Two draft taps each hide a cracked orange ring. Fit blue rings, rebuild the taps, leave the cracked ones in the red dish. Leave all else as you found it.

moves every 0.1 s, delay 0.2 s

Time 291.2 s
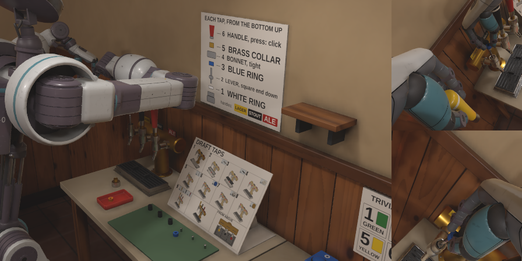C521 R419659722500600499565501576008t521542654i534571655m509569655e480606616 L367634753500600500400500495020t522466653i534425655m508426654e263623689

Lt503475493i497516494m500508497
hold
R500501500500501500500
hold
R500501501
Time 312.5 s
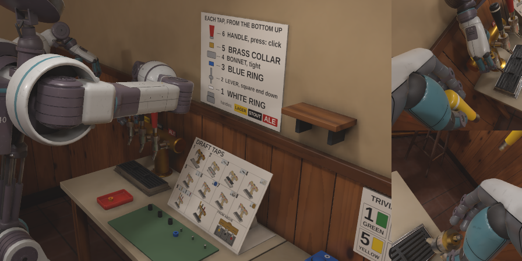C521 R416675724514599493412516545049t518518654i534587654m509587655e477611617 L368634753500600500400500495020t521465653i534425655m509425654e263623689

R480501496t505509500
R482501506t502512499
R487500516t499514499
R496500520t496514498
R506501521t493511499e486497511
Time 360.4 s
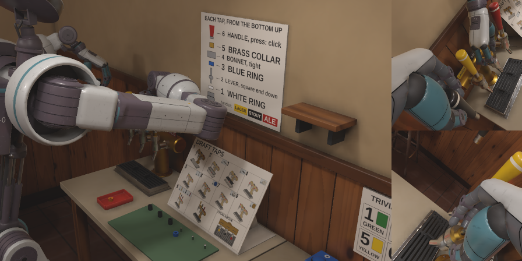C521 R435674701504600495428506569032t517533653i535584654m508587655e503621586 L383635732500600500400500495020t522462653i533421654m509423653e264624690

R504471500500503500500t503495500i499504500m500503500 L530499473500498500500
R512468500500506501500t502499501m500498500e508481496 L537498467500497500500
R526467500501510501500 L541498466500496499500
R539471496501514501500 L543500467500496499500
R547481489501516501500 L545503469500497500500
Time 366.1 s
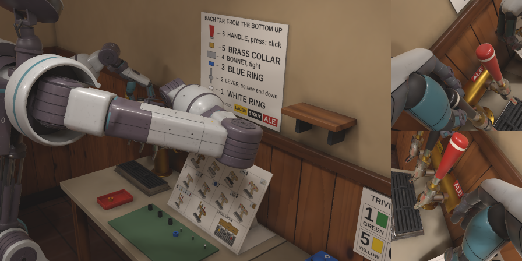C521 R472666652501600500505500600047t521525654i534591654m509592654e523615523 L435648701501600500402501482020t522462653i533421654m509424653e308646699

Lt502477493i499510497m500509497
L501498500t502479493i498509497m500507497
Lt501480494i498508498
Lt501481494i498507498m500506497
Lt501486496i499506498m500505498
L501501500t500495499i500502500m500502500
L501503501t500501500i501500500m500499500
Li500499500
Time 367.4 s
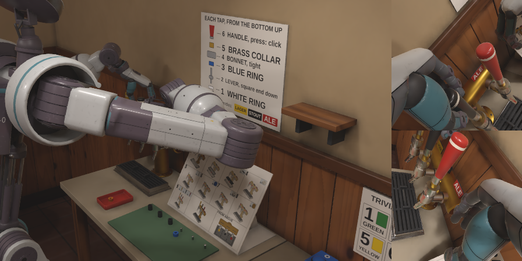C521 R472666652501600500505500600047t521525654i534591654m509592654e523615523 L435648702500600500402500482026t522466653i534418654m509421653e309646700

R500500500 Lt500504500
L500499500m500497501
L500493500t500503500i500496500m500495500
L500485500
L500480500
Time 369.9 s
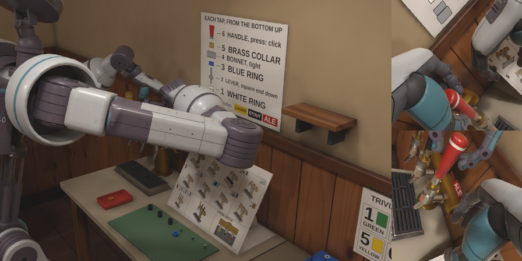C521 R472666652501600500505500600047t521525654i534591654m509592654e523615523 L451647680500600500402500482034t522469652i534413654m509415654e329650699

Lt500496501i500506500m500507501
Lt500491501i500510500m500510501
Lt500490500i500510500m500504500
Lt500501500i500505500
Lt501488496i499505498m500506497
Lt502477492i498509496m499512495
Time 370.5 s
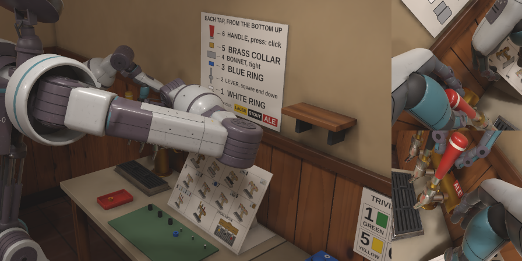C521 R472666652501600500505500600047t521525654i534591654m509592654e523615523 L451647680500600500402500482022t521464654i534421655m509422655e329650699

Lt502478493
Lt502477493i498510497
hold
Lt503474491i498512496m500513495
Lt503472490i498513495m500514494
Lt503471490i498514495
L500496500
L500492500i498514496
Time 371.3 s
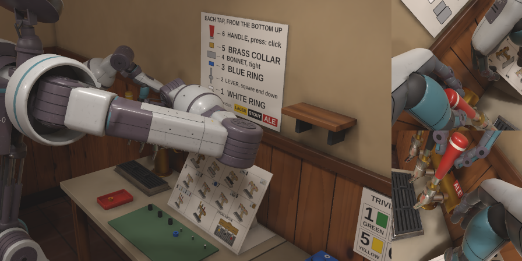C521 R472666652501600500505500600047t521525654i534591654m509592654e523615523 L451648680500600500402500482020t521463653i534422654m509423654e329651699

L500489500t503470490m499515494
L500490499t504469489i498515496
L500490499
L500487500
L500484500t503472490
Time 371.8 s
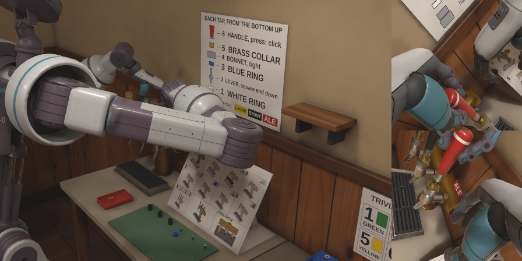C521 R472666652501600500505500600047t521525654i534591654m509592654e523615523 L451643680500600500402500482019t522462653i534422655m509423655e331649700

L500486500
L500490500t503474491i497513495m499514494
hold
Lt503475492
hold
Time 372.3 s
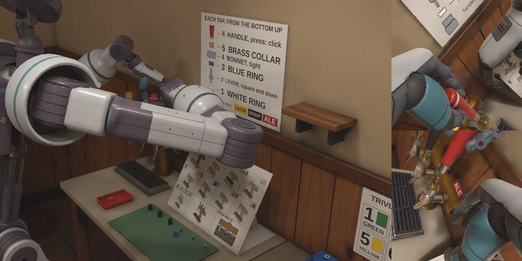C521 R472666652501600500505500600047t521525654i534591654m509592654e523615523 L451637680500600500402500482019t522462653i534422655m509423655e334646702

R499500501 L498500501t503473491i498514496
R496499508500502500500 L491498504
R492499517499503500500 L482495508500501500500
R486497528498505500500 L471492513
R481496537498508500500 L461492518499502500500
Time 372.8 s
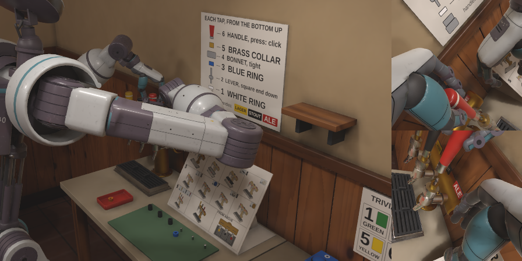C521 R470666655500600499508501600047t521525654i534591654m509592654e523616528 L447636682500600501402500482019t522462653i534422655m508423655e330645702

R479495543499509500500e492503556 L456492522499502500500
R479496544499509500500e489501556 L455493524499503500500t502474491
R476496538499509500500e487502552 L456495525500503500500
R473500528499507500500e486505545 L457498527500503501500
R476507516499505500500e489507531 L458502528499504501500
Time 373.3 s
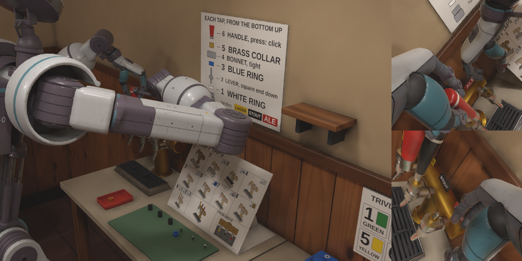C521 R458664678499600496524504597047t521525654i534591654m509592654e517618556 L423633694501600500401501487019t522462653i534422655m508423654e304639702

R481511506499503500500 L460503530499504500500
R490516501 L462503529500504500500
R497518500t500502500m501498500 L465502526500504501500e460483489
R501518499t500504500i500496501m501495500 L473502520500503501500e471487491
R501516500 L482502514e481492493
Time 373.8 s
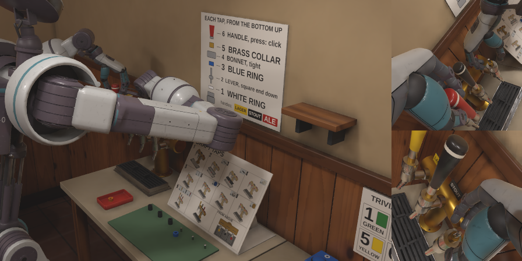C521 R451670680498600494528506596046t521525654i534591654m509591654e513623564 L404634708500600500400500494019t522462653i534422655m508423654e278630696

R501511500500501500500t500501500i499500500m499500500 L491502507
Rt501506499i499498499m499498499
Rt500501500m500499500
Rt500501500i500498500
Rt500503500i500496500m500496500 L500499500
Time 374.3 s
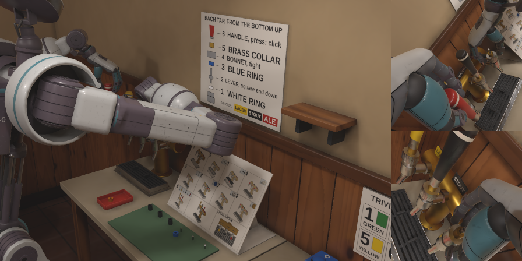C521 R451675680498600495529506596036t522531653i533588654m509587654e512625564 L399635711500600500400500495019t522462653i534422655m508423654e272628694

Rt500505500i500493500m500495500
Ri500496500m500495500
Rt500501500i500501500m500501500
Rt501513497i499495499m500495498 Lt502475492m500513495
Rt502526492i499489497m499489496
Rt503534488i498483495m499484494
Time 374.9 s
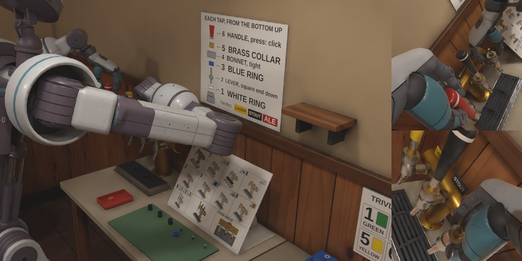C521 R451675680499600495529506596032t522532653i533585655m509584654e513625564 L399635711500600500400500495019t522462653i534422655m509423655e273628694

hold
Rt504533488i498482495m499484494
R500499500
Ri498483495
hold
Rt504531489m500485494
L500500500
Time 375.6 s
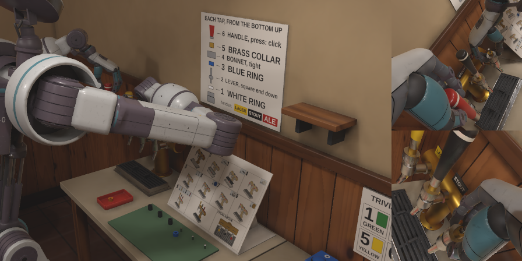C521 R451675680499600495529505596028t522535653i534584654m508582654e513625563 L399635711500600500400500495020t522463653i534422655m509423655e273628694

Rt503530490i498485496m500486495
R500498500t503529490 L500501500
Lt502476492i498512496m499512495
Rt503528491
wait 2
R500499500500495500500
R500499501500488500500t503527491i498486496m500487495 Lt502475492i497513496
R500499501500478500500
R499499500500468500500m500488495 L500500500500501500500
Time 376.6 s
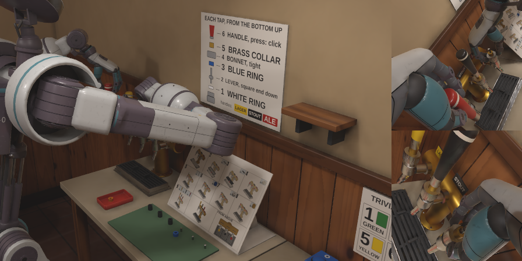C521 R451675680499600495524505597028t522534653i534583654m508582654e513624562 L399635711500600500400500495020t522463653i534422655m509423655e273628694

R499499500500463500500e509479493
R499499500500462501500e508475498
R499499500499462501500t500523493i498488497m500490496e505476503
R499499500499463501500t500519495i498490498m500492497e502483508
R499499500499463501500t500516496i498492498m500493498
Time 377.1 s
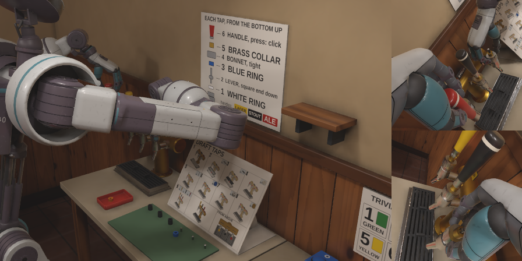C521 R452675680503600495464506593028t523535653i534583654m509582654e517614560 L399635711500600500400500496020t522463653i533422655m509423655e273628694

R499499499499462501500t500515496
R500499499499461500500t500514496i499493498m500494498e489512520
R500499499499461500500t500513497e483526524
R500500499499462500500t500512497m500494498
R498500500499467499500t500509498i499494499m500495498
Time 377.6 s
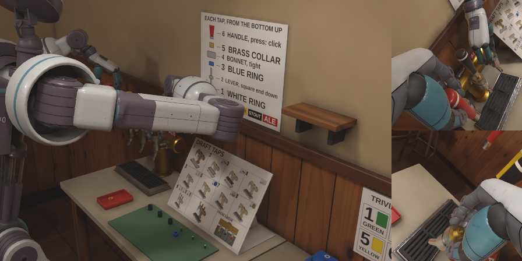C521 R452674681505600498412505548029t522534653i534584655m509583655e512619569 L399635712500600500400500496020t522463653i533422655m509423655e273628694

R490502507499480496500t501503500i500499500m500498500
R482505514498493495500t500501500i500501500m500501500
R478505517t499503499i500503500
R477504515t500507498m500504500
R477501504t502510498i500503500m500503500
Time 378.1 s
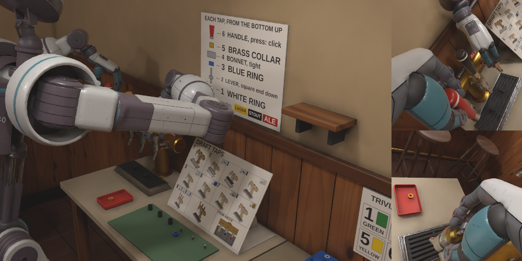C521 R448675684509600499401509511039t521523655i534584654m509582654e505620582 L400635711500600500400500496020t522463653i533422655m509423655e273628694

R478499491t505509499i500503500m500503500
R486499481501501499500t508507499i500502500
R497499477t508503500i500499500
R507500477t510499501i500499500m500501500e512498479
R514501481t508494502e512497480
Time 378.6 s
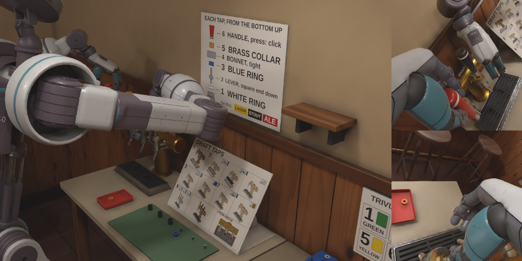C521 R438676683510600499401510510031t517536651i534588654m509586654e505621582 L398635712500600500400500496020t522463653i533422655m509423655e272628694

R520502491t505491502
R522503502t501490502
R515501511t498492501
R508500515t494493501
R503500512
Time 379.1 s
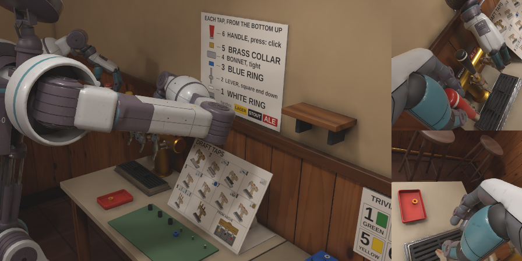C521 R446675677509600499401510511035t531531653i534587654m509587654e508621577 L399635711500600500400500496020t522463653i533422655m509423655e273628694

Rt491501500
Rt490506499
Rt489509499
R498500502t489511498
R497500507t490514498
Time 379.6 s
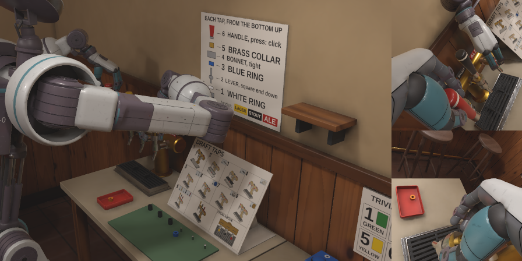C521 R448675680510600498401510511046t527520654i534587654m509587654e507620579 L399635711500600500400500496020t522463653i533422655m509423655e273628694

R496500513t493516497
R491500517t495518497
R485500516t500518497
R480499507t504517497
R479499495t506511498e499498502
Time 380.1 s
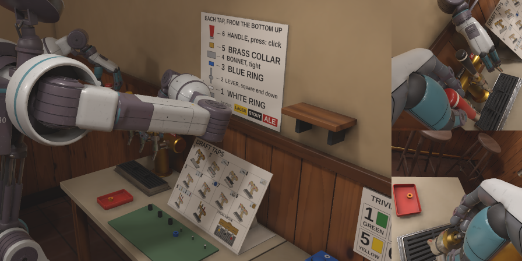C521 R446676685509600499401509511039t513527653i534587654m509587654e504621584 L399635711500600500400500496020t522463653i533422655m509423655e273628694

R486499485t506504500
R495499481t504494502
R503501480t503490502
R510502481t503486503
R517502488t503484503
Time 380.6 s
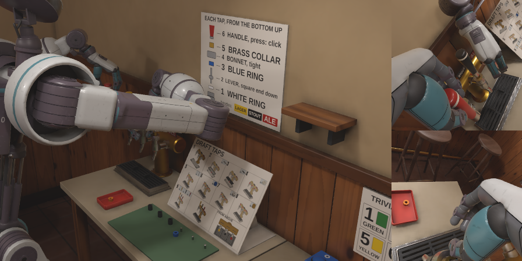C521 R439675680510599499401510511025t519541651i534587654m509587654e506620580 L399635711500600500400500496020t522463653i533422655m509423655e273628694

R522502498t501483503
R520501508t497483502 Lt501476492i498514495
R513501516t494487501
R505501520t493492500e494495515
R499500519t493499500
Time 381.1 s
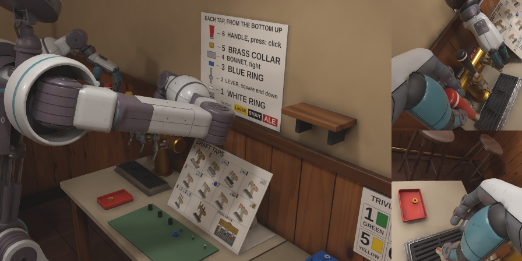C521 R446675677510600499401510511042t527524654i534587654m509587654e508621577 L399635711500600500400500496020t522463653i533422655m509423655e273628694

R493499517t493504500
R487499516t495508500 Lt502475491m499513494
R483499508t497512499
R480500497t501514499
R484500486t504515499 Lt502473491i498514495
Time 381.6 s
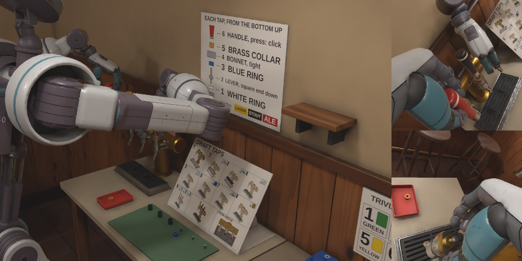C521 R444675686510600499401510511049t517517654i534587654m509587654e504620585 L399635711500600500400500496020t521463653i534422654m508424654e273628694

R491499479t510514499 Lt502472490i498515495m500514494
R501500476t513509500 Lt502471490
R510501477t513500501e512499479
R518502486t511494502
R522502498t507490502
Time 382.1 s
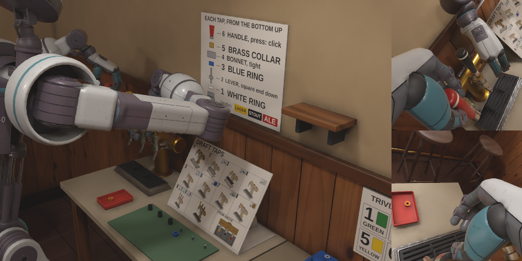C521 R439674679510599499401510510026t519541651i534587654m509587654e507620579 L398635711500600500400500496019t521463653i534422654m509424654e272628694

R519502509t503490502 Lt502472490
R511501516t498489502
R504500519t494491502
R501500520t493494501
R495501520t491501500
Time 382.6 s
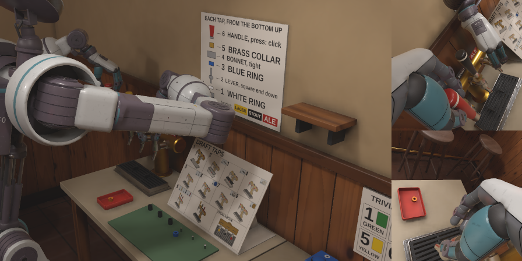C521 R447675679510600499401510511039t535527654i534587654m509587654e507620579 L399635711500600500400500496019t521463653i534422654m509424654e273628694

R486500520t490507499
R479500511t489513498e493498513
R475499497t491518498 Lt503473491i497514495m499513494
R481499486500505500500t498516498
R492500480500513501500t502510499
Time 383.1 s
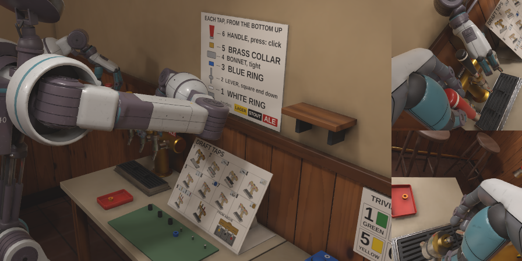C521 R442675687510600499401510511044t516522653i534587654m509587654e504619585 L399635712500600500400500496019t521463653i534422654m509424654e273628694

R504500480501518502500t505503500
R513500482501520502500t505498501
R522501490501520502500t505493502e515500468
R527501501501519502500t502491502e511498475
R526499508501519502500t499491501e508498482
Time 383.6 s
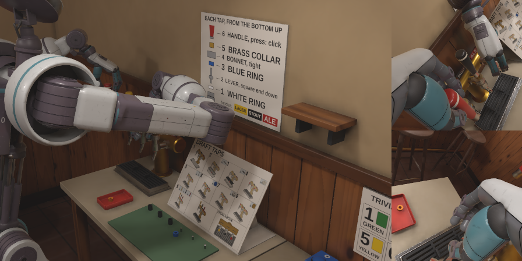C521 R441674677508600497407509536028t522538652i534587654m509587654e511621571 L399635711500600500400500496019t521463653i533422654m509424654e273628694

R521497509501519502500t497493500e507498485
R514497506501514501500t497496500
Rt498499500
R501499500501501500500t499501500
Rt499501500i500501500
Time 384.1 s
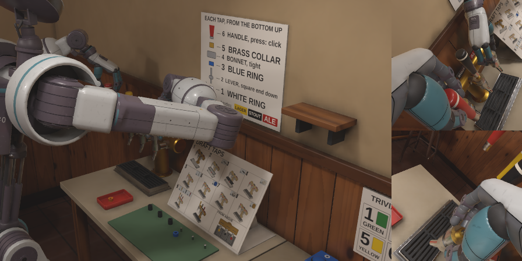C521 R451673680504600496422506562040t522527653i534587654m509587654e514619565 L399635711500600500400500496019t521463653i533422654m509424654e273628694

Rt500504500i500497500m500496500
Rt500505500i500496500m500495500
Rt500505500
Rt500504500i500501500m500501500
Rt500506499i500497500m500496499
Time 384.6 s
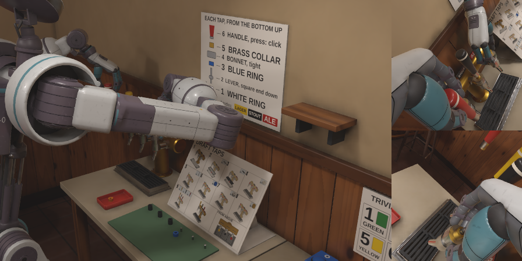C521 R451673680504600497422505562033t522531653i534585655m509584655e514620565 L399635711500600500400500496019t521463653i533422654m509424654e273628694

Rt501518496i499491498m500491497
Rt503528491i498485496m499484494
hold
R500500500500489500500t502525492i498486496m499486495
R500500500500471500500t501522494m500487496
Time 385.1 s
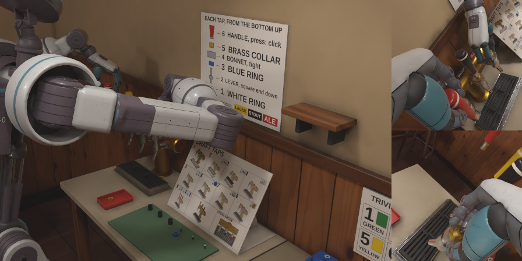C521 R451673680504600497422505562028t522535653i534584654m508583654e514620565 L399635711500600500400500496019t521463653i533422654m509424654e273628694

R500501500499459500500t501521494i498487497m500488496
R500501500499456499500t500519494i499488497
R499500500499467499500t500518495i499489497m500489496e487495529
R499500500499484500500t500517496i499490498m500490497
Rt500517496m500491497
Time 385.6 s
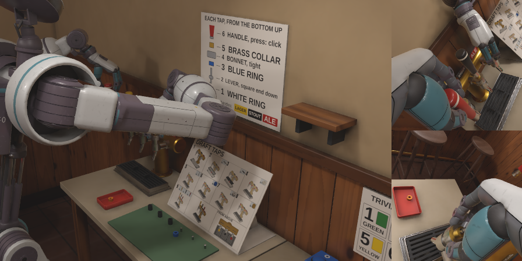C521 R451673681505600501400505504029t522534653i534583654m508582654e508620578 L399635712500600500400500496019t521463653i533422654m509424654e273628694

Rt500516496i498492498
Rt500515496m501492497
R500499500t500514496i499493498
R500497500m500493498
R500494500500502499500
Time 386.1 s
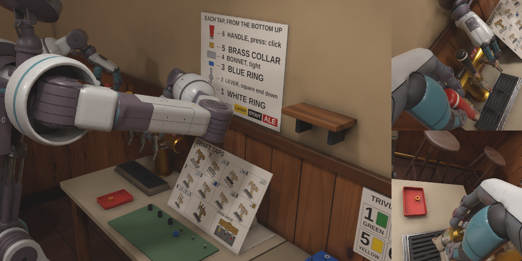C521 R451673681505600500400505501029t522533653i534583654m509582654e507620579 L399635711500600500400500496019t521463653i533422654m509424654e273628694

R500493500500509500500t501515496
R500493500500515500500
R501494499500517500500t501516496i499492498m500491497
R500493499500517500500e509495486
R500493500501517501500e509495486
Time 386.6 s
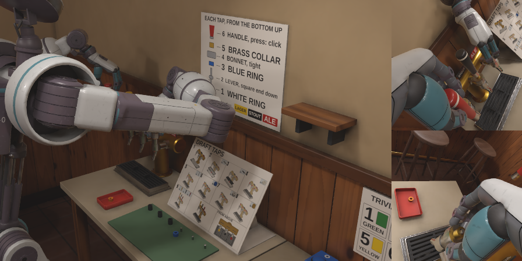C521 R451670680506600499402506519029t522533653i534583654m508582655e509619575 L399635711500600500400500496019t521463653i533422654m509424654e273628694

R500494500501517501500e507496486
R500494500500517500500
R500494499500517500500
R499496499501513500500
R499498499501507500500
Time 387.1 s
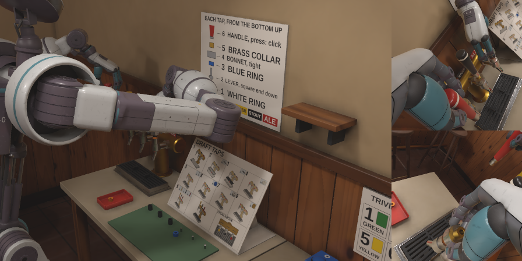C521 R451667681505600497413506549029t522533653i534583654m509582655e513616569 L399635711500600500400500496019t521463653i533422654m509424654e273628694

R500498500
hold
hold
hold
R500500500
R500501500
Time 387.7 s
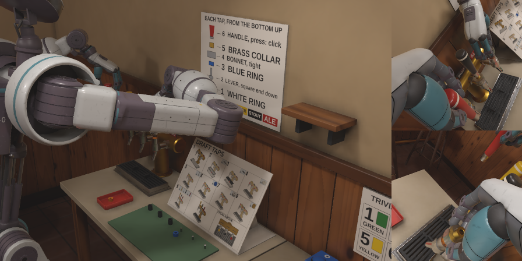C521 R451666680505600497416506554029t522533653i534583654m509582655e514616567 L399635711500600500400500496019t521463653i533422654m509424654e273628694

hold
hold
hold
R500491499
R499483499
R499480500
